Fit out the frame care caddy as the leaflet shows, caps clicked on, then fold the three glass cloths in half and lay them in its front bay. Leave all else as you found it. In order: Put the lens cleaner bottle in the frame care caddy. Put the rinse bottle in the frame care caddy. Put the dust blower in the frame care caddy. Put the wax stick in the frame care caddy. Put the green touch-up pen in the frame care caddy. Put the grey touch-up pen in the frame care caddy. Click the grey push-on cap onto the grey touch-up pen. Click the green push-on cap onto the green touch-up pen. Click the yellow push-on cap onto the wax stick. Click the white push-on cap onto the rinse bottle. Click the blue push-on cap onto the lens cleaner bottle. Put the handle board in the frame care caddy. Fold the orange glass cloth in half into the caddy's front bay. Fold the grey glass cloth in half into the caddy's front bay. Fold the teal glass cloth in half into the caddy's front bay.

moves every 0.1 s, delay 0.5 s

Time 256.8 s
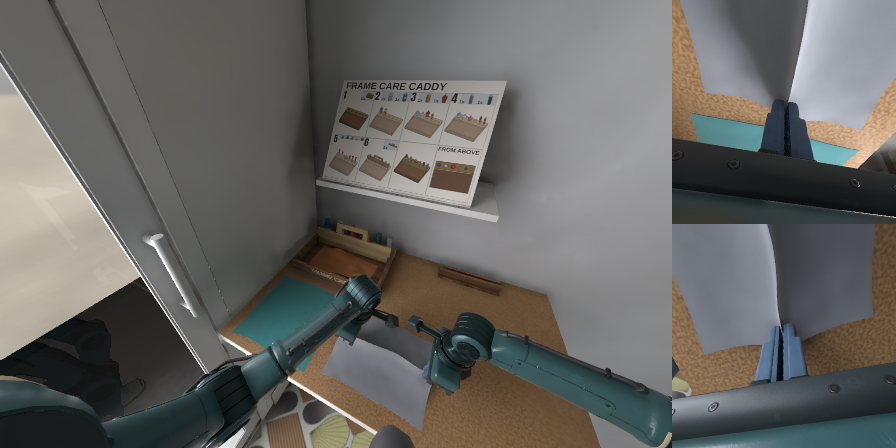C533 R552648316489598516547491588003e614580257 L507648339489598516453509412002e453609286 E512533

R500481501505500497500 L500481501505500498500e495498503
R499483502505500497500 L499482502505500498500e495498504
R497483505505500497500 L498483504505500497500e495499503
R496484507506500497500 L496484507505499497500e494499502
R495485509506500497500 L495485509506499497500e493498503
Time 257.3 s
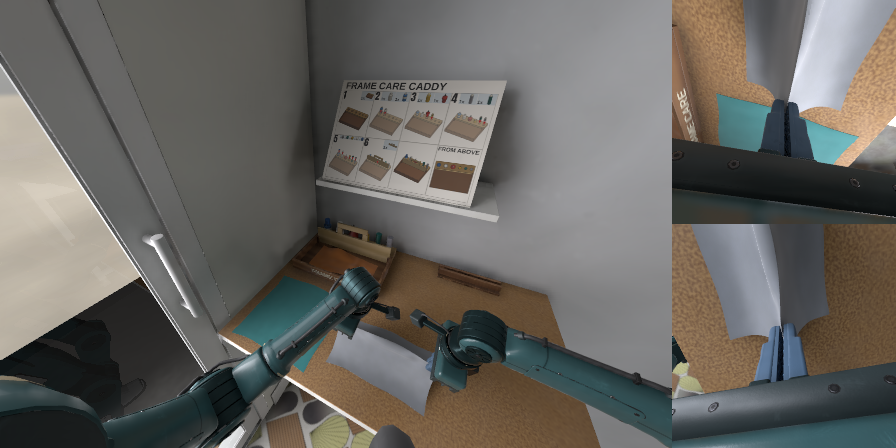C533 R552637315494596526546480586003e616577256 L507637339494596526454521414002e450609286 E512533

R494487511506499497500 L494487511506500497500
R493488513506499497500 L493488512506500497500
R492490514506500497500 L492488514507500497500
R492490515507500496500 L492489514507499497500
R493489516507500496500 L491490515507499496500
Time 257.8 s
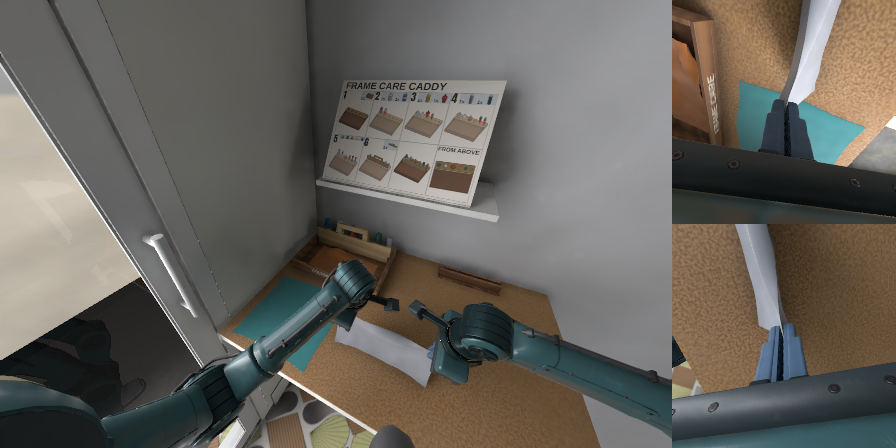C533 R551627318499593536545468584003e616576259 L506627341499594535456531416002e447608288 E512533

R492489516506499497500 L492490515506500496500
R492490515506499497500 L491489514506500497500
R492490515507500497500 L492489514507500497500
R493490514506500497500 L493491513506500497500
R494492511505499497500 L493492511505499498500
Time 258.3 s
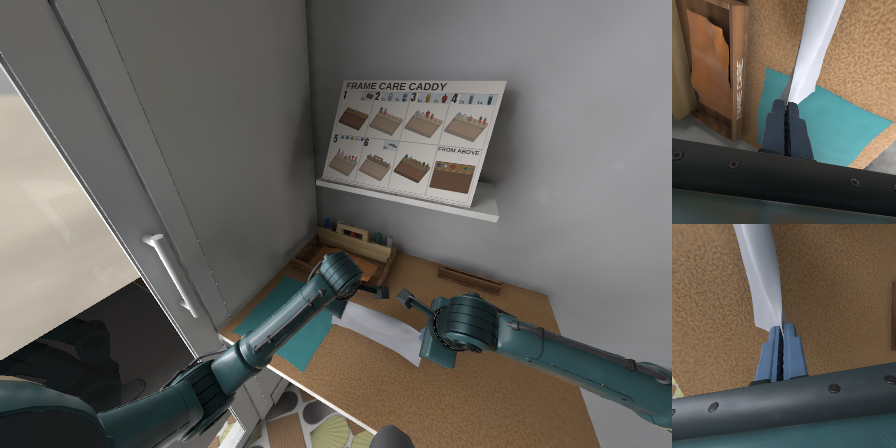C533 R547621325505588546542456580003e611576265 L502621348504589546459544420002e442608288 E512533

R496494508 L495494507
R497496505502500499500 L497496505502500499500
R499498503
hold
hold
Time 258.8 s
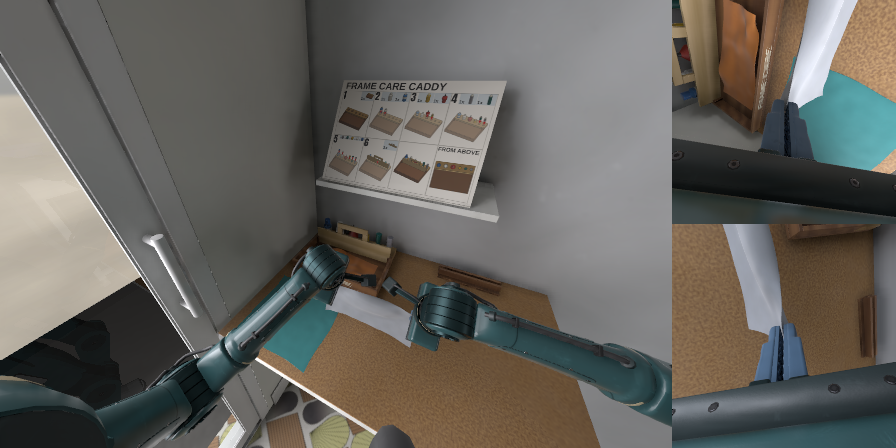C533 R543615333509582556538445574003e606575271 L497615356509582556462555425002e437607289 E512533

hold
hold
hold
hold
B503501500
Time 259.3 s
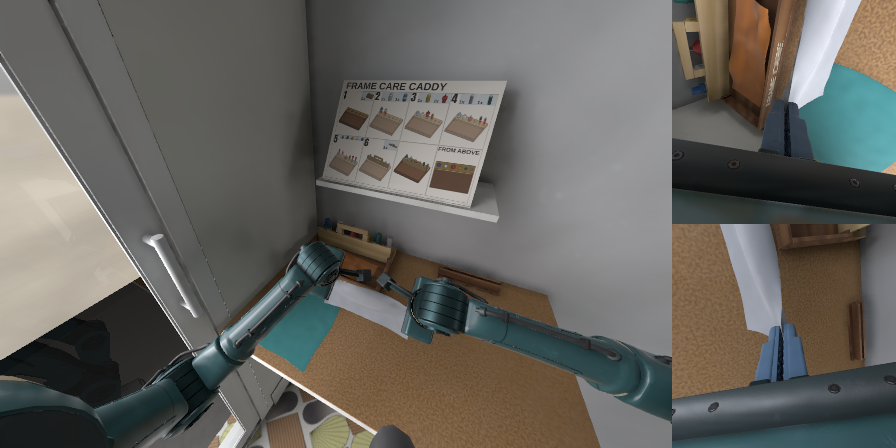C533 R542614335510581558537443573003e605575272 L496614358510581558463557427002e437607289 E512533

B514502500
B529504501
B540506502
R500502503 B541507502
B532505501
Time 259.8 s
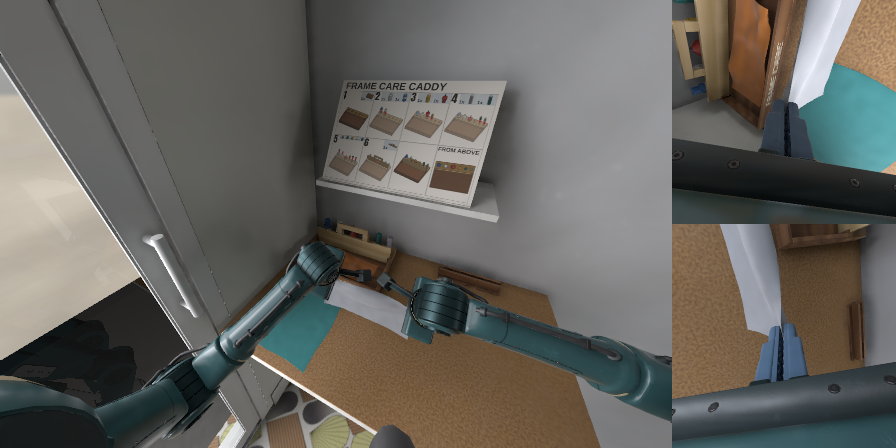C533 R542614335510581558537443573003e605575273 L496614358510581558463557427002e437607289 E512533

B515503500
hold
hold
hold
hold
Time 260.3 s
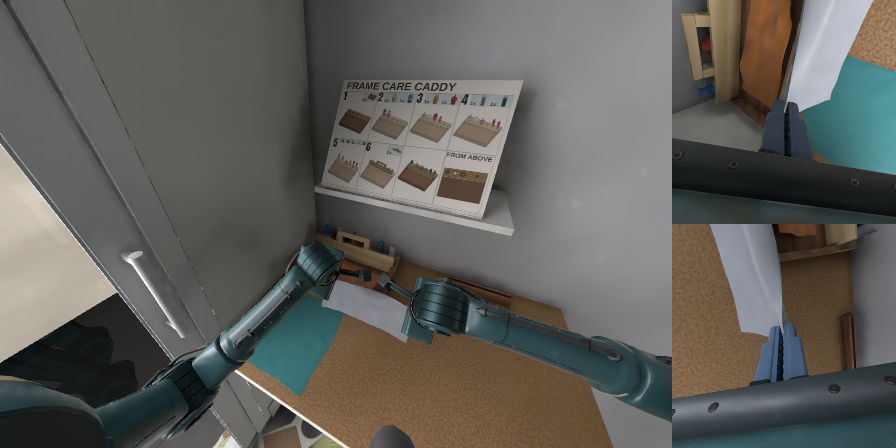C533 R542614335510581558537443573003e605575273 L496614357510581558463557426002e437607289 E512533

hold
hold
hold
hold
hold
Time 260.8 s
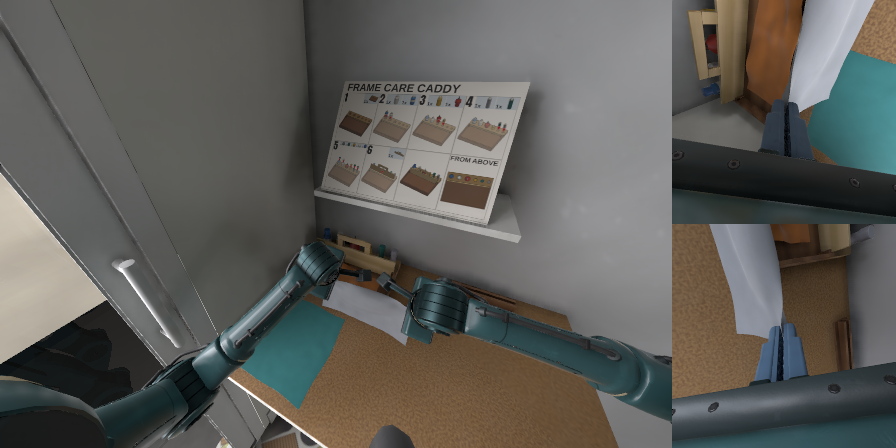C533 R542614335510581558537443573003e605575272 L496614358510581558463557427002e437607289 E512533

hold
hold
hold
hold
hold
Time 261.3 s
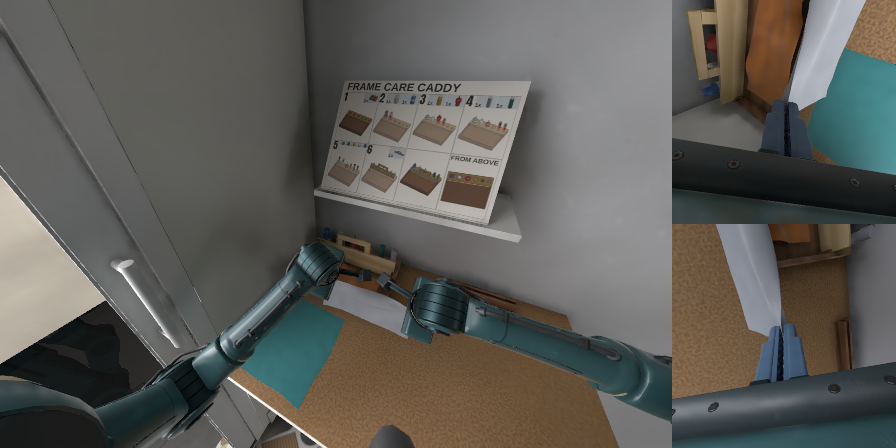C533 R542614335510581558537443573003e605575272 L496614358510581558463557427002e437607289 E512533

hold
hold
hold
hold
hold
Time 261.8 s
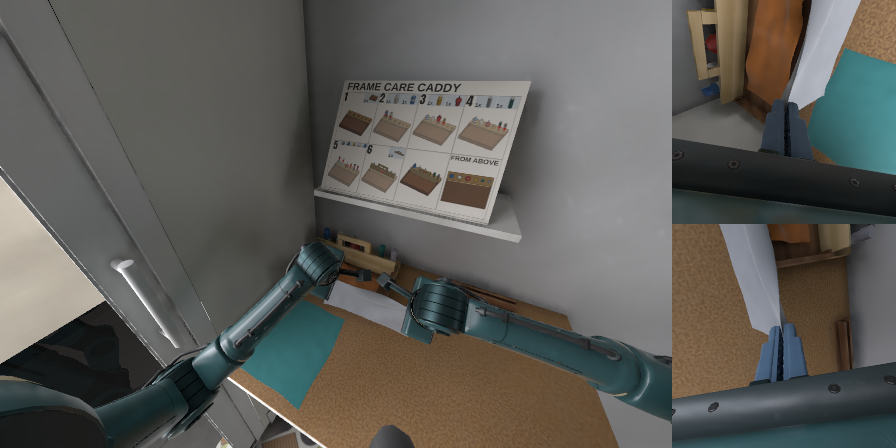C533 R542614335510581558537443573003e605575272 L496614358510581558463557427002e437607289 E512533

hold
hold
hold
hold
hold
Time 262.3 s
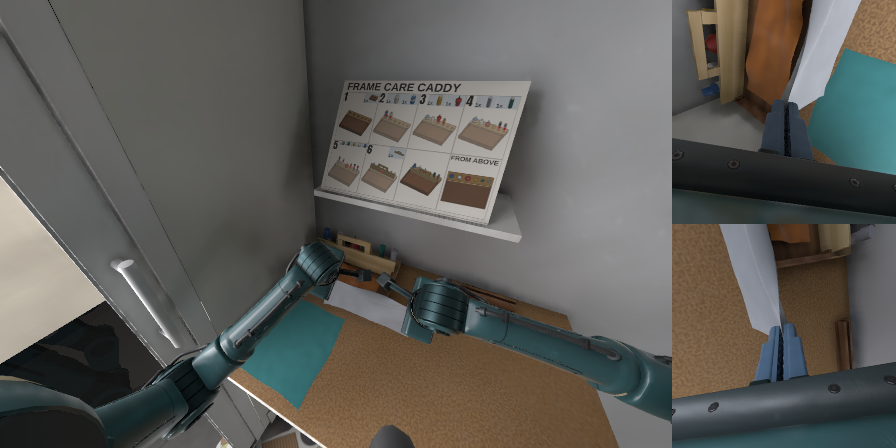C533 R542614335510581558537443573003e605575272 L496614358510581558463557427002e437607289 E512533

hold
hold
hold
hold
hold
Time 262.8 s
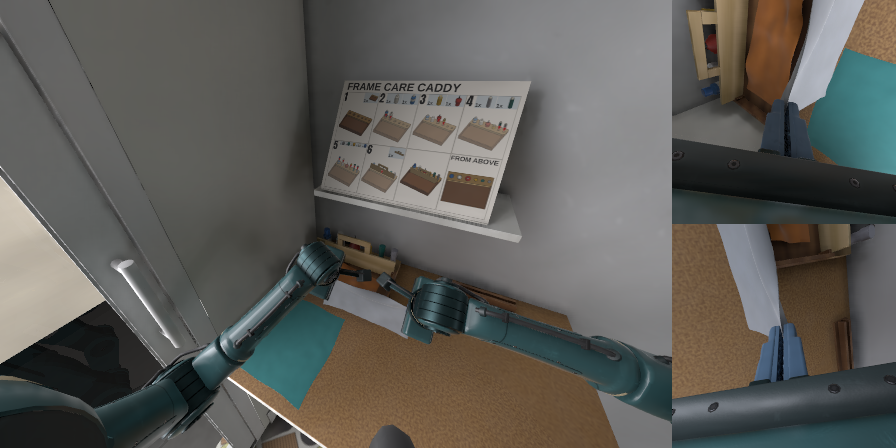C533 R542614335510581558537443573003e605575272 L496614358510581558463557427002e437607289 E512533

hold
hold
hold
hold
hold
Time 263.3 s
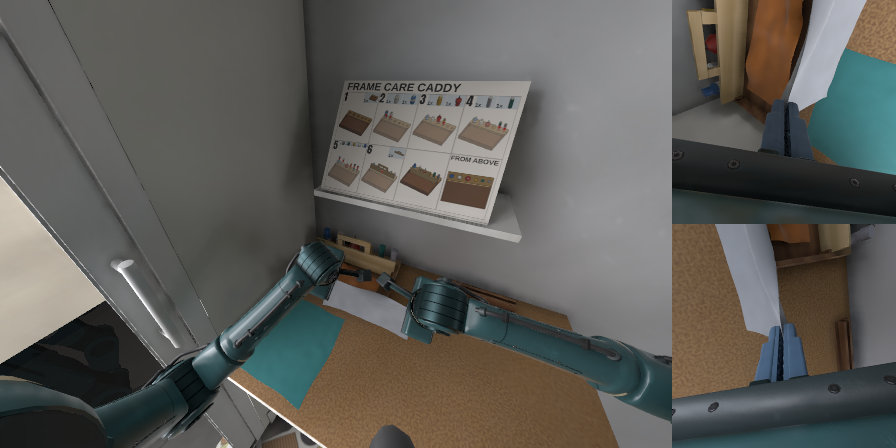C533 R542614335510581558537443573003e605575272 L496614358510581558463557427002e437607289 E512533

R497500505 L498500505
R494500511501500499500 L495500511501500499500
R491499517502500499500 L491499517502500499500
R489499521503500499500 L489499521503500499500
R488499523503500499500 L489499523503500499500
R488500524503500498500 L488500524502500499500
R488499524 L488499524502501499500
R488499524503500499500 L488499524503500498500
